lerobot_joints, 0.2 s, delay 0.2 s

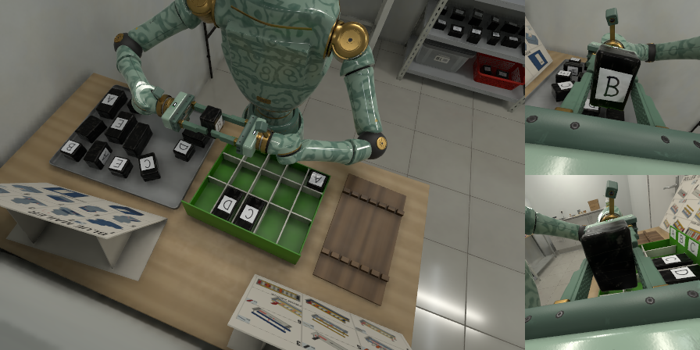R joints 61 53 -56 113 -44 45 -90, 467 -59 199, 0 100 0, 100 0 -1, 56. L joints 58 37 -53 112 -67 41 -70, 467 -21 201, 0 -100 -1, -100 0 0, 56. Torso joints 228. Base. Camera 937 265 880, -47 -15 -87, -37 93 4
{"right_j1.pos": 60.5, "right_j2.pos": 52.5, "right_j3.pos": -56.5, "right_j4.pos": 112.9, "right_j5.pos": -44.1, "right_j6.pos": 45.2, "right_j7.pos": -89.9, "right_grip.pos": 51, "left_j1.pos": 58.3, "left_j2.pos": 37.3, "left_j3.pos": -52.9, "left_j4.pos": 112.1, "left_j5.pos": -67.4, "left_j6.pos": 41.5, "left_j7.pos": -69.8, "left_grip.pos": 51, "t1.pos": 227.6, "forward.pos": 0.0, "left.pos": 0.0, "turn_left.pos": 0.0}

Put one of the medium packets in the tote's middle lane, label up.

{"right_j1.pos": 60.1, "right_j2.pos": 52.3, "right_j3.pos": -56.1, "right_j4.pos": 112.6, "right_j5.pos": -43.7, "right_j6.pos": 45.4, "right_j7.pos": -90.5, "right_grip.pos": 67, "left_j1.pos": 58.3, "left_j2.pos": 37.4, "left_j3.pos": -52.9, "left_j4.pos": 112.2, "left_j5.pos": -67.5, "left_j6.pos": 41.5, "left_j7.pos": -69.8, "left_grip.pos": 48, "t1.pos": 227.6, "forward.pos": 0.0, "left.pos": 0.0, "turn_left.pos": 0.0}
